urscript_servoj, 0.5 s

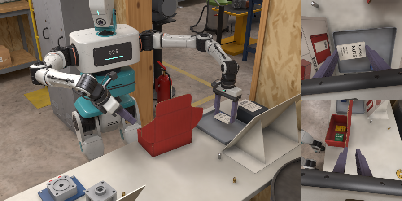R joints 101 30 -92 53 134 -86 -66, 586 -117 1085, -6 64 -77, 100 3 -6, 25. L joints 95 48 -99 67 95 -87 -58, 562 386 927, 0 0 -100, -97 -24 0, 81. Torso joints 358. Base. Camera 1652 -584 1812, -77 41 -49, 47 88 -2
servoj([1.7699, 0.5318, -1.6086, 0.9330, 2.3336, -1.4948, -1.1505]) # right
rq_move(206) # right
servoj([1.6625, 0.8446, -1.7214, 1.1627, 1.6613, -1.5182, -1.0193]) # left
rq_move(94) # left
set_torso([0.358])
set_base([0.000, 0.000, 0.0000])

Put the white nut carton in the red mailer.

servoj([1.7616, 0.5344, -1.6101, 0.9372, 2.3318, -1.4872, -1.1550]) # right
servoj([1.6855, 1.0041, -1.7130, 1.6624, 1.6283, -1.5223, -0.7848]) # left
rq_move(118) # left
set_torso([0.362])
